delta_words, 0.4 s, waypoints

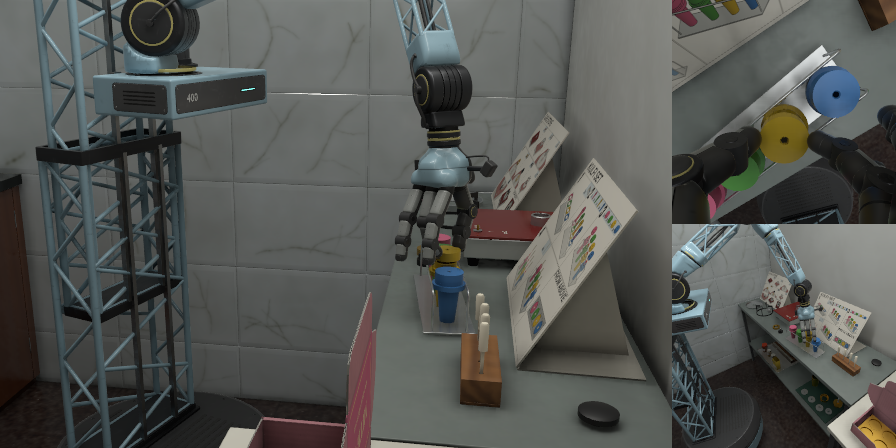R 206 393 1284, 7 99 -11, -71 -3 -71, 43, tips 0 -33 176, 30 94 176, 0 33 178, -30 95 176. Camera 527, 0 27 96, 100 0 0

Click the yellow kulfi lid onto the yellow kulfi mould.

R down 14 tipaway 0 close 15t500506498i500500500m500491498r500500500
